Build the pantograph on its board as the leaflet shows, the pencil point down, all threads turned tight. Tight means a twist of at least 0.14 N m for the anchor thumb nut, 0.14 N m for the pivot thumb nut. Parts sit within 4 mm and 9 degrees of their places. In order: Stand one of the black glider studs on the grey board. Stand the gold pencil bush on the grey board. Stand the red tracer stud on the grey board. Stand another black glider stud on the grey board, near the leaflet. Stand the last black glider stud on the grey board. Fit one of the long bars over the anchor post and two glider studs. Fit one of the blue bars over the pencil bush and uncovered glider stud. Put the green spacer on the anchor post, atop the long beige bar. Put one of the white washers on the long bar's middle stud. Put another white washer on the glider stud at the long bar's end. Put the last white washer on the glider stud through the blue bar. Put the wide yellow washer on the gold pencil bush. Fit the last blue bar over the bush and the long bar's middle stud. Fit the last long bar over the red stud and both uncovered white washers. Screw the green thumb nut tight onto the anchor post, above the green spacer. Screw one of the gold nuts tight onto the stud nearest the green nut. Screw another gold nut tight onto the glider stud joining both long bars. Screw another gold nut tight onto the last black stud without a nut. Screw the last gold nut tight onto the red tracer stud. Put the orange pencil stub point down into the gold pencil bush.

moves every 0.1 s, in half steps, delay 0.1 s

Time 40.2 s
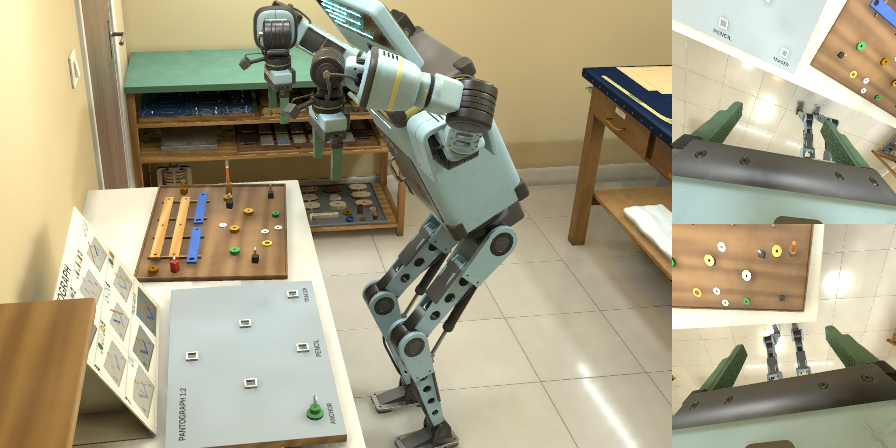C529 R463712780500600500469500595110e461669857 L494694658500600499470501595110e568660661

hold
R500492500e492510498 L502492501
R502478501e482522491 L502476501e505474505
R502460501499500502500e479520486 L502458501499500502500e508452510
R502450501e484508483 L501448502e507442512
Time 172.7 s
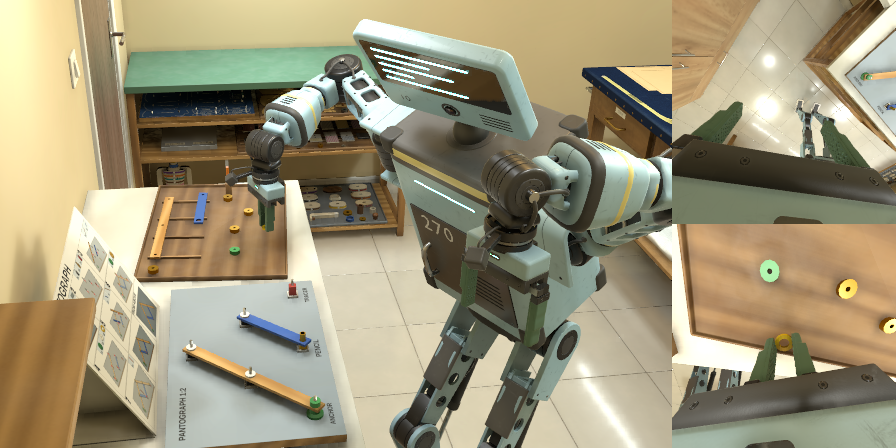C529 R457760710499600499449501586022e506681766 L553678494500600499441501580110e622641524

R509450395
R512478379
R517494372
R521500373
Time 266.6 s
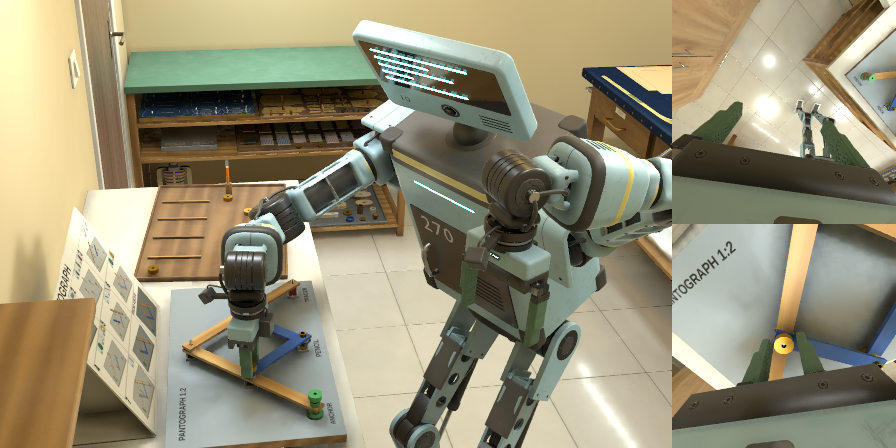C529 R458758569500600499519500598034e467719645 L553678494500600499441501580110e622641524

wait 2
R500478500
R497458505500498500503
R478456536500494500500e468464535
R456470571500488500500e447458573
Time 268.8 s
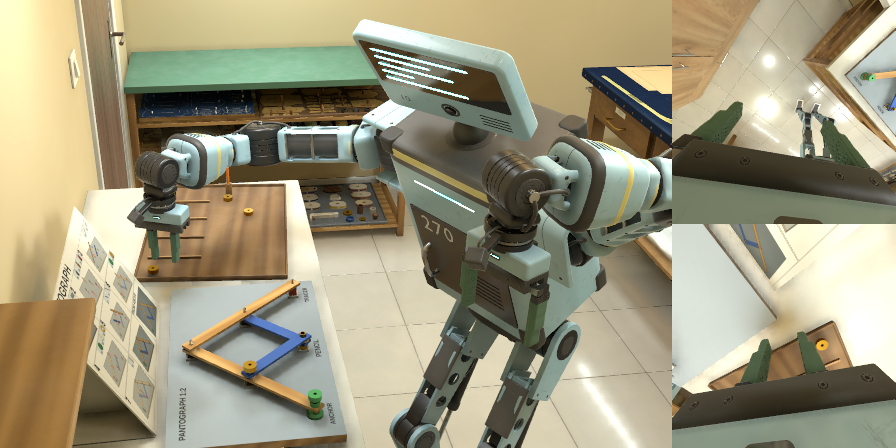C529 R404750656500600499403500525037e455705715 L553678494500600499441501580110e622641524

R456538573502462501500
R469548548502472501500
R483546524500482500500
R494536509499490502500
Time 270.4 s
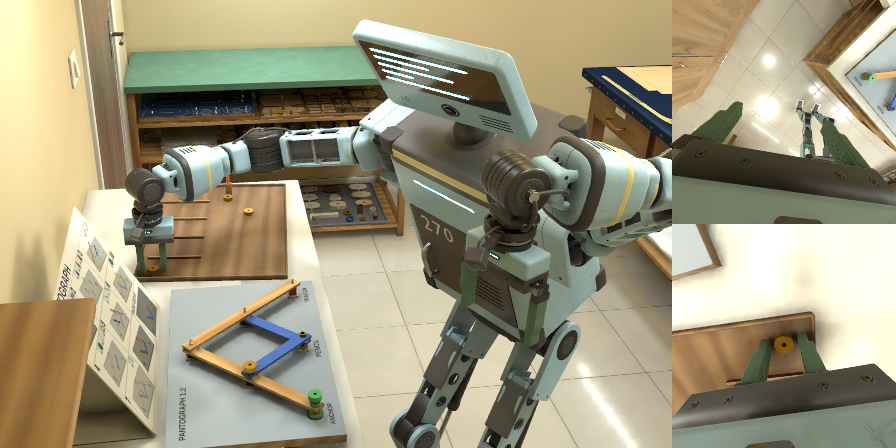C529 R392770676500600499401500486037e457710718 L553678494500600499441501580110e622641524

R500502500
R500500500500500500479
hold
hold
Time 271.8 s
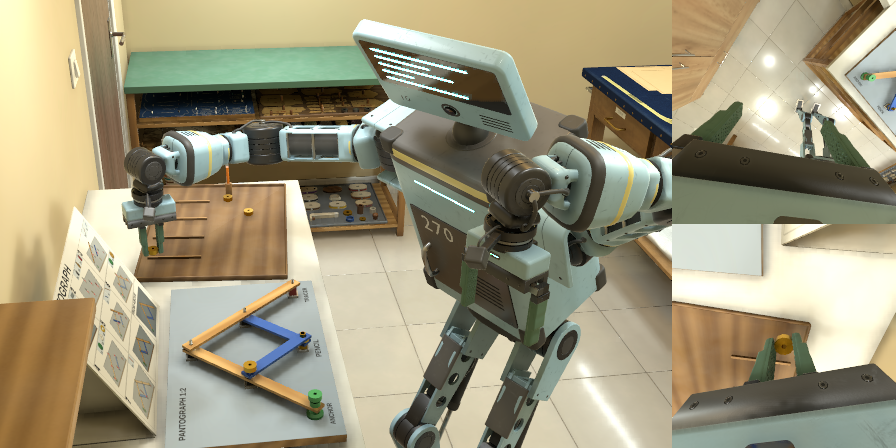C529 R394755670499600499410499457023e456705717 L553678494500600499441501580110e622641524

R545468386500434500500
R545484384500432500500e485494438
R547492384500432500500e487494432
R548496382500430500500e490498423
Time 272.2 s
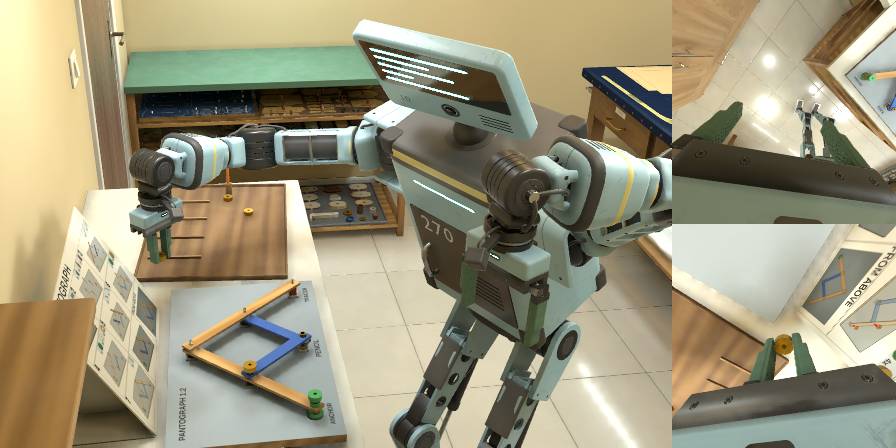C529 R405745644500600499446499416023e452704704 L553678494501600499441501580110e622641524

R548498382500430500500e493500417
R546500382498432499500e496498412
R545500384498434499500
R544500388500436500500
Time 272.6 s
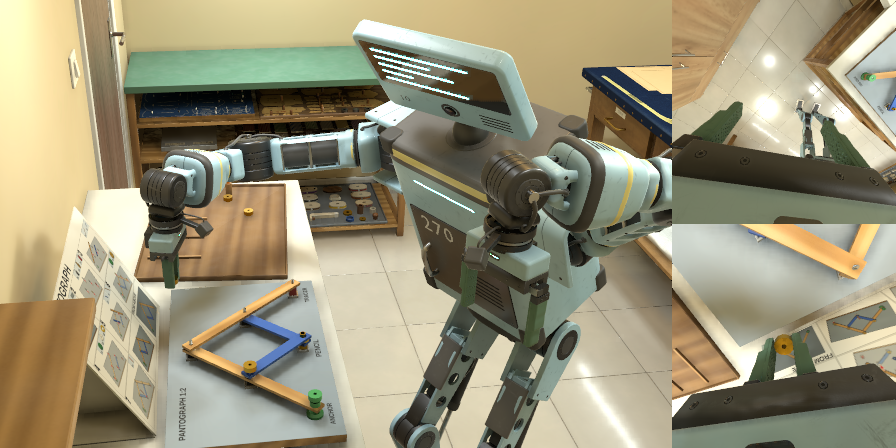C529 R415744619500600499496499400023e451703686 L553678494501600499441501580110e622641524

R543502393500438500500
R537506408498440501500
R529510429498446501500
R518518457500456500500
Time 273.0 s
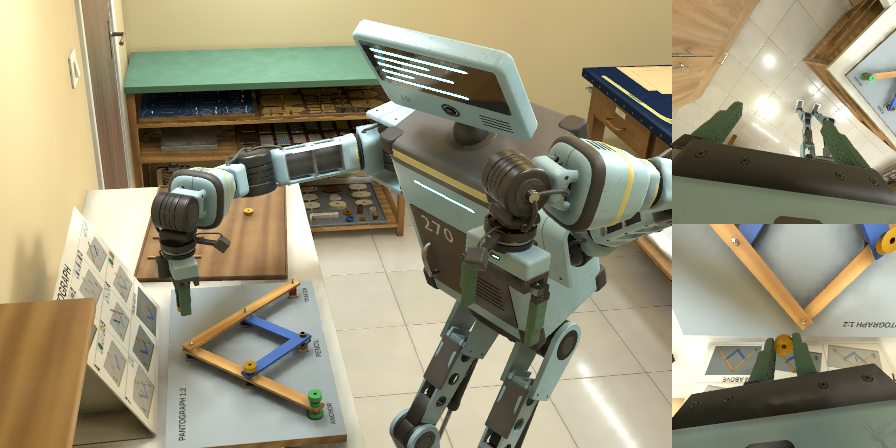C529 R424745596500600499542499409023e453702667 L553678494500600499441501580110e622641524

R508522479500468500500
R502516492500484500500
R501506498
hold
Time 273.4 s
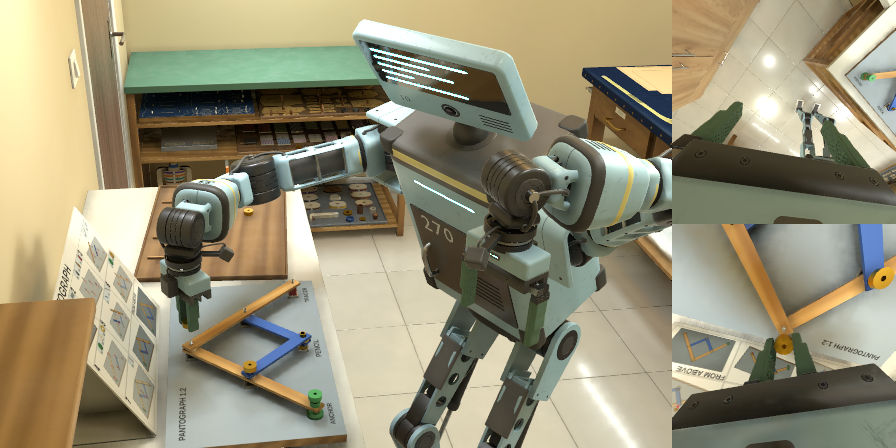C529 R427749589500600499563499422023e455704661 L553678494500600499441501580110e622641524

hold
R499516502
R499534502
R499540502
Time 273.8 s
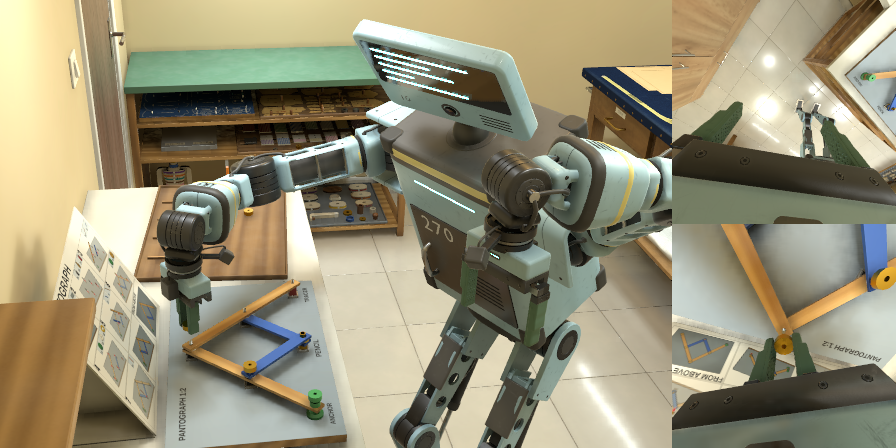C529 R427750589500600499563499422023e455704661 L553678494500600499441501580110e622641524

R500532500
R500522500
R502516501
R500510500
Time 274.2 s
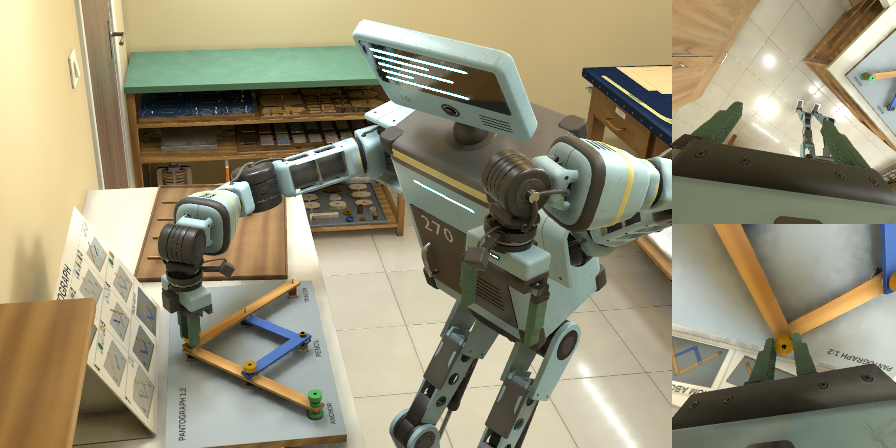C529 R427757590500600499563499422023e456708662 L553678494500600499441501580110e622641524

hold
hold
hold
R500502500500546500500e499496502
R500502500500592500500
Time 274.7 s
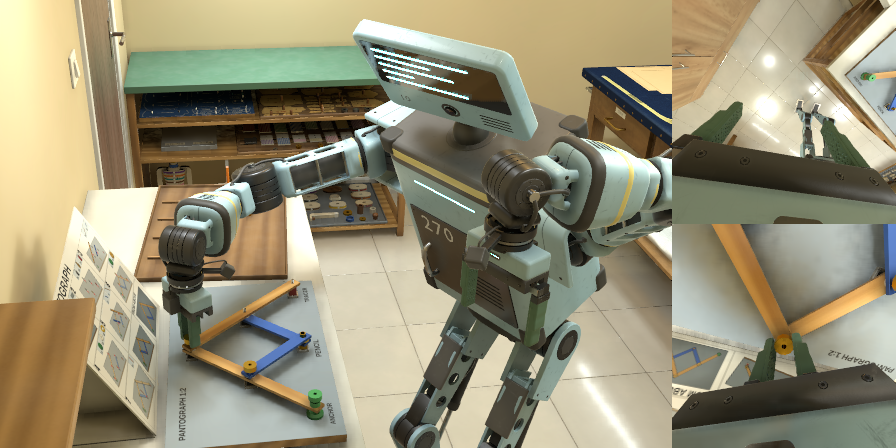C529 R427758590500600500560500420023e456708662 L553678494500600499441501580110e622641524

R500502500500608500500
R501502498500610500500
R501502498500612500500
R500502500500610500500
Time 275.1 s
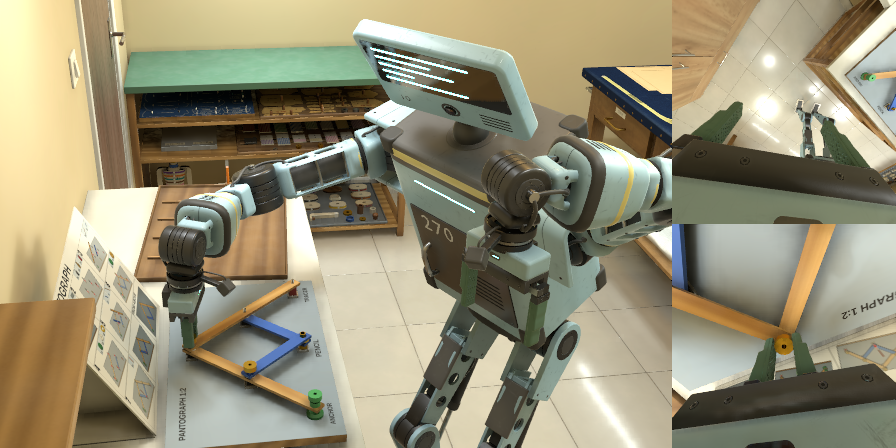C529 R427758590500600500483500401023e456709662 L553678494500600499441501580110e622641524

R500502500500610500500e500504500
R500502500500610500500
R500502500499610502500
R500502500500610500500
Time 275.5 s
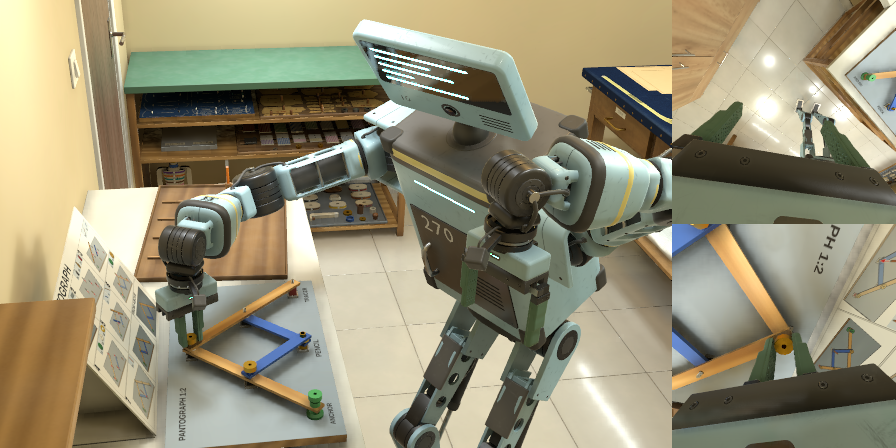C529 R427758590500600499416500446023e456711661 L553678494500600499441501580110e622641524

R498502499500612500500
R500502500500612500500
R500502500500610500500e503506497
R500502500500610500500
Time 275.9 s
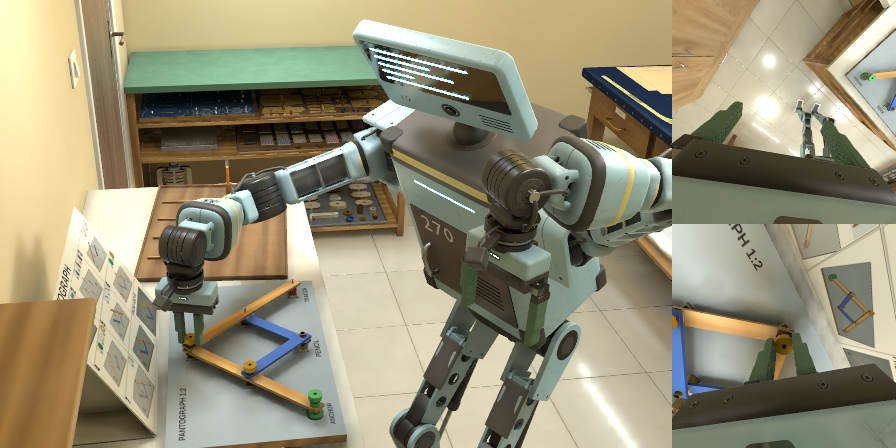C529 R427758590500600499403500526023e457714661 L553678494500600499441501580110e622641524

R500502500500610500500
R500502500500610500500
R500502500500610500500
R500502500500612500500e502508494
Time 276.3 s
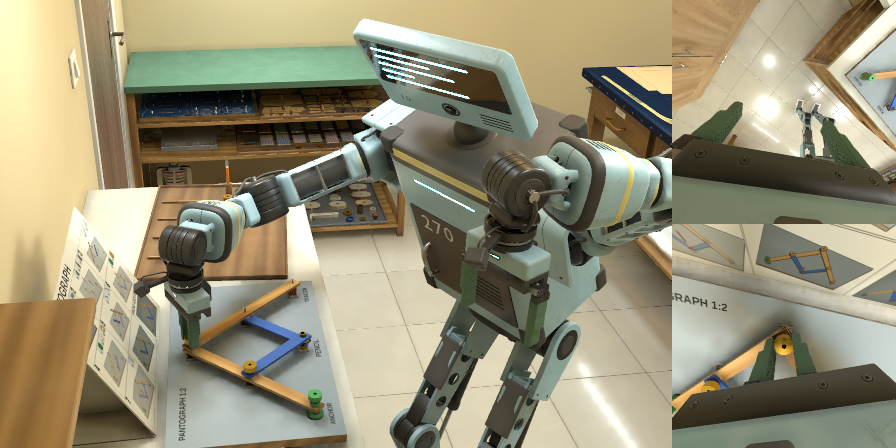C529 R427758590500600499453501588023e458716660 L553678494500600499441501580110e622641524

R501502498500612500500
R501502498500612500500
R500502500500610500500
R500504500500610500500
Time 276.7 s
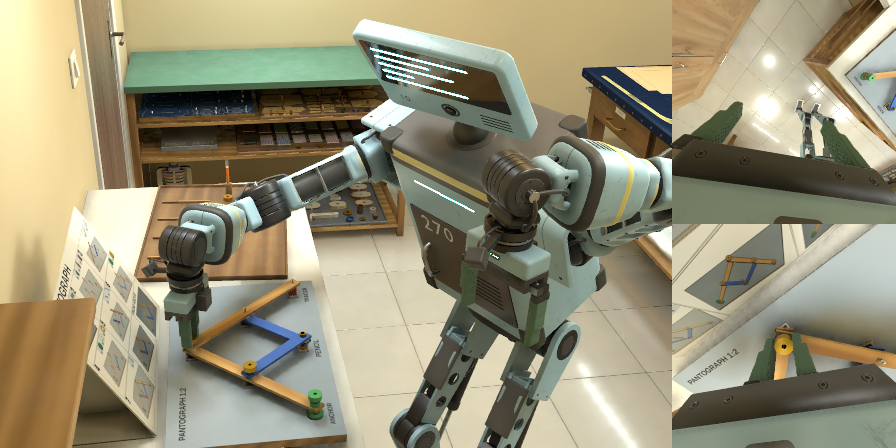C529 R427758590500600499524501597023e459718659 L553678494500600499441501580110e622641524

R501504498500610500500e505512495
R501504498500610500500
R501504498498610499500
R501504498498604499500
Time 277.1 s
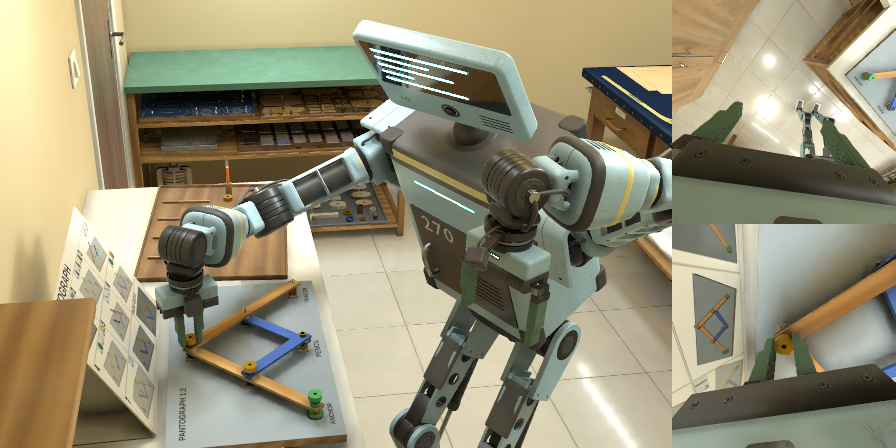C529 R427758590500600500592500539023e461720657 L553678494500600499441501580110e622641524

R501504498500566500500
R501504498500524500500
hold
hold
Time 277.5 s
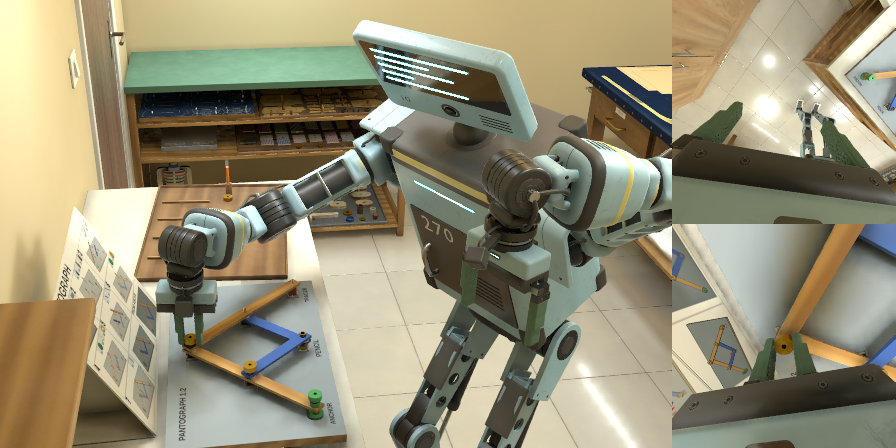C529 R427758590500600500600500500023e462723656 L553678494500600499441501580110e622641524

R501504498498498499510
hold
hold
R500498500500500500500
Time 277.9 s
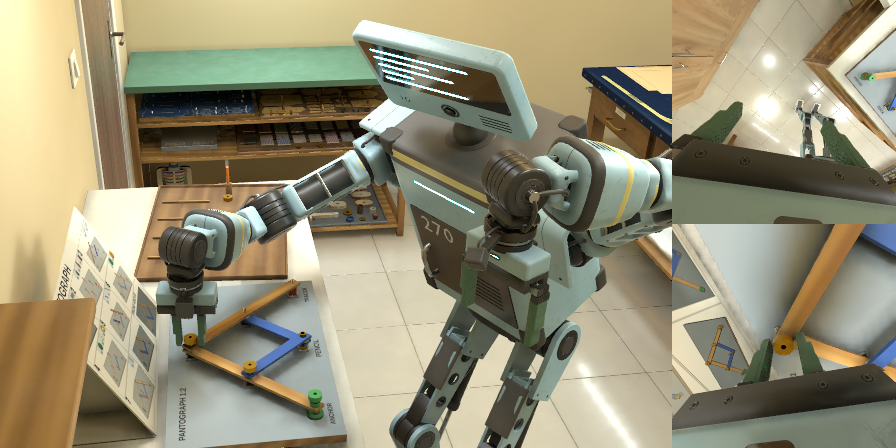C529 R427759590500600499600500500033e462723656 L553678494501600499441501580110e622641524

R500498500500492500500
R500498500500452500500
R500498500500410500500e492482508
R500500500500392500500
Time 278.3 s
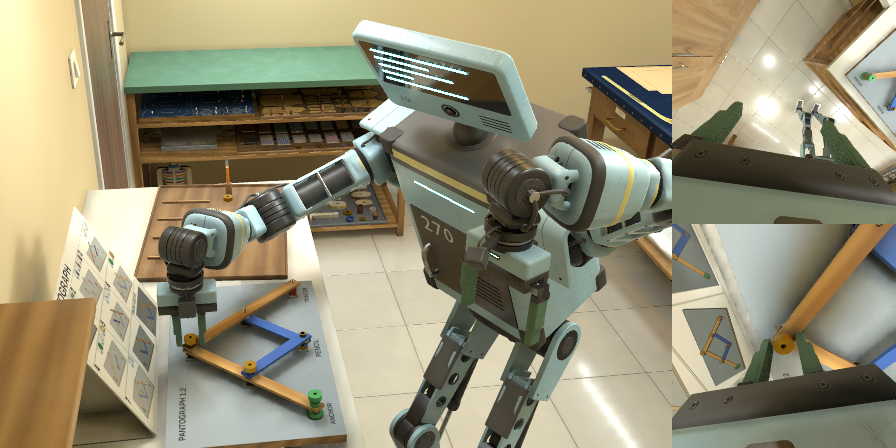C529 R427759590500600499599500515033e462723657 L553678494500600499441501580110e622641524

R500500500500388500500
R499502502501388498500
R498498499500388500500
R500500500500388500500e490484508
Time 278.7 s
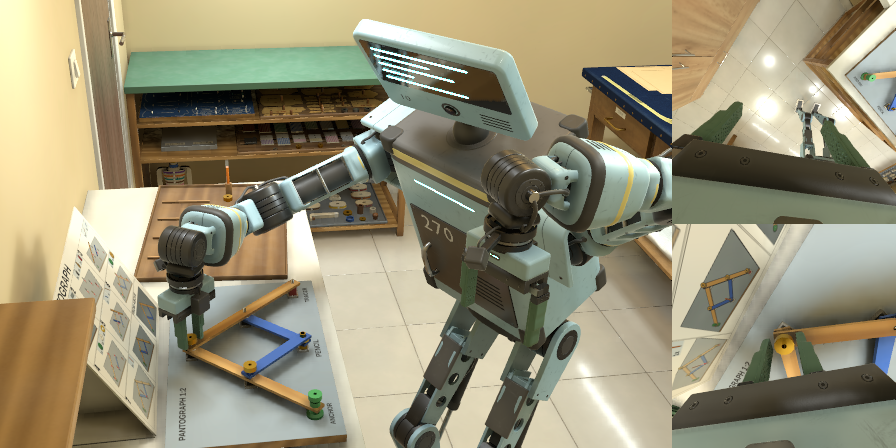C529 R427758590500600499556500583033e460719658 L553678494500600499441501580110e622641524

R502500501500386500500
R500498500500386500500
R500498500500388500500
R500500500501388498500
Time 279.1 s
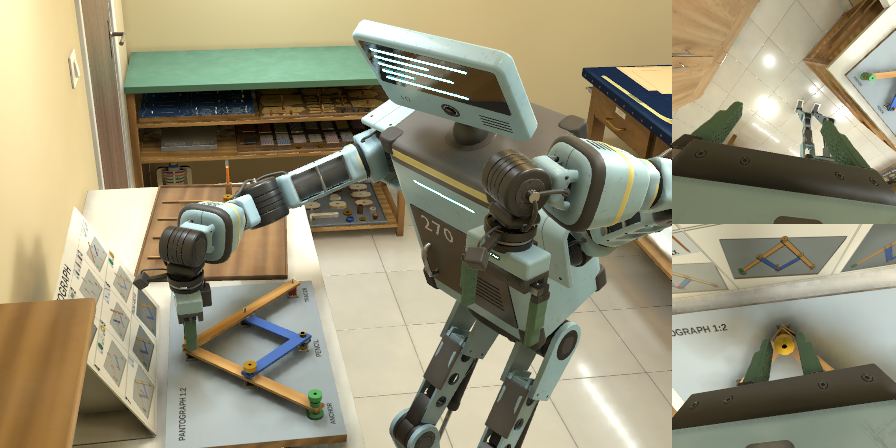C529 R427758590500600499465501594033e458716660 L553678494500600499441501580110e622641524

R500500500501388498500
R500500500500386500500e495484505
R498500499500388500500
R500498500500388500500
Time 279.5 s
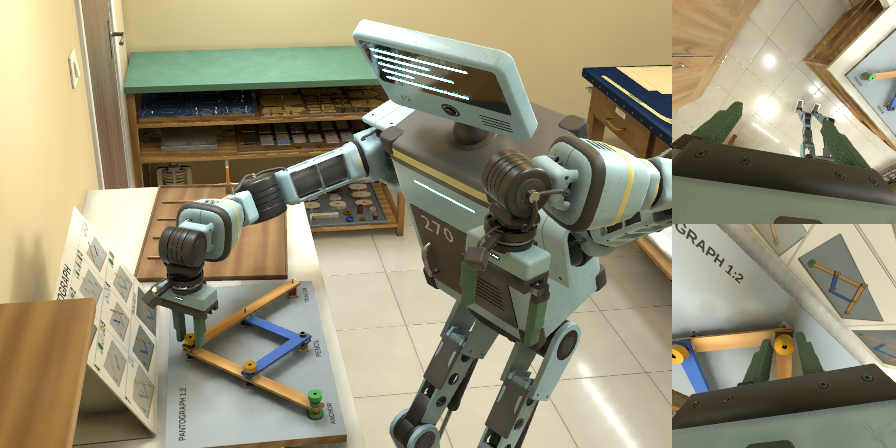C529 R427758590500600500407500536033e458714660 L553678494500600499441501580110e622641524

R500500500500388500500
R498500499500388500500
R500500500500386500500
R502500501500386500500e495486505
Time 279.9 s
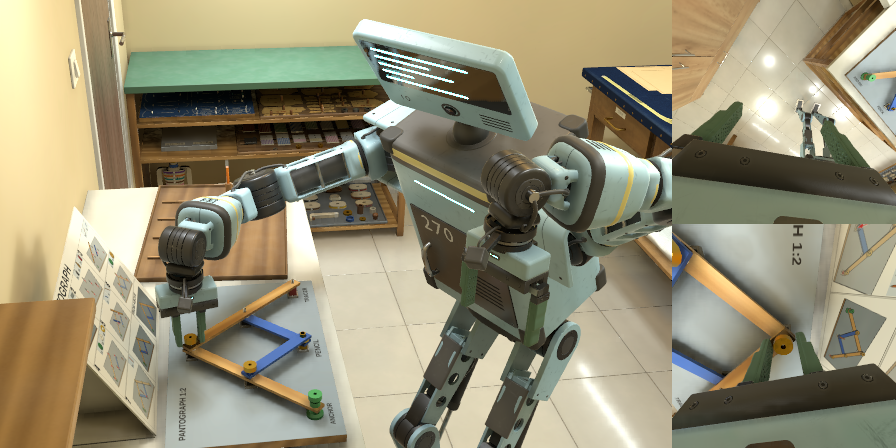C529 R427758590500600500411500454033e457712661 L553678494500600499441501580110e622641524

R500500500500388500500
R500498500500388500500
R500498500500388500500
R500500500500388500500
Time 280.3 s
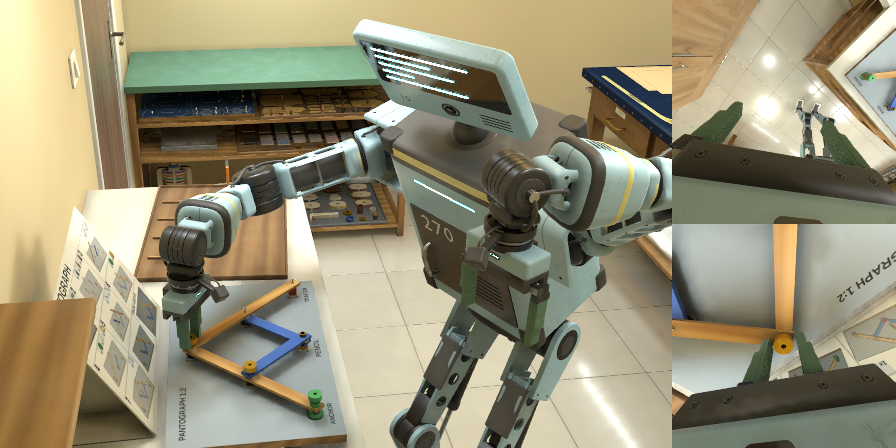C529 R427758590500600499476499403033e456709662 L553678494500600499441501580110e622641524

R500500500500388500500
R500500500500386500500
R500500500500394500500e496488501
R500500500501434498500
